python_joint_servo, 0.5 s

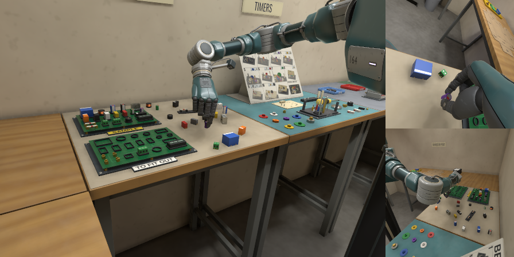R joints 64 61 -79 105 110 -67 -72, 425 -152 909, 0 0 -100, -28 96 0, 1, tips 15 35 124, 16 59 126, 6 44 66, -10 41 58, -21 40 52. Torso joints 731. Base. Camera 398 572 1178, 9 -92 -38, -99 -12 5
arm.servo_j([1.123, 1.060, -1.383, 1.835, 1.922, -1.171, -1.253])
arm.gripper.move(0.001)
arm.move_thumb(0.015, 0.035, 0.124)
arm.move_index(0.016, 0.059, 0.126)
arm.move_middle(0.006, 0.044, 0.066)
arm.move_ring(-0.010, 0.041, 0.058)
arm.move_little(-0.021, 0.040, 0.052)
torso.move(0.731)
base.move(0.000, 0.000, 0.000)

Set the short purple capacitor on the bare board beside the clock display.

arm.servo_j([1.116, 1.122, -1.422, 2.011, 1.345, -0.778, -0.097])
arm.gripper.move(0.000)
arm.move_thumb(0.016, 0.044, 0.122)
arm.move_index(0.017, 0.051, 0.123)
arm.move_middle(0.006, 0.045, 0.062)
arm.move_ring(-0.010, 0.041, 0.057)
arm.move_little(-0.021, 0.041, 0.051)
